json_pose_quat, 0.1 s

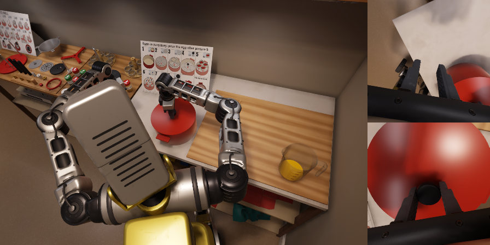R 511 -58 131, 0 0 -100, -99 14 0, 38. L 570 184 203, 0 0 -100, 42 -91 0, 30. Base. Camera -163 -129 964, 59 2 -81, -12 -99 -12
{"right": {"position": [0.511, -0.058, 0.131], "rotation": [0.000, -0.656, 0.754, -0.001], "gripper": 0.038}, "left": {"position": [0.570, 0.184, 0.203], "rotation": [0.000, -0.977, -0.214, 0.000], "gripper": 0.030}, "base": [0.000, 0.000, 0.000]}

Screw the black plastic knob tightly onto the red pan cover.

{"right": {"position": [0.511, -0.058, 0.132], "rotation": [0.001, -0.788, 0.615, -0.001], "gripper": 0.053}}
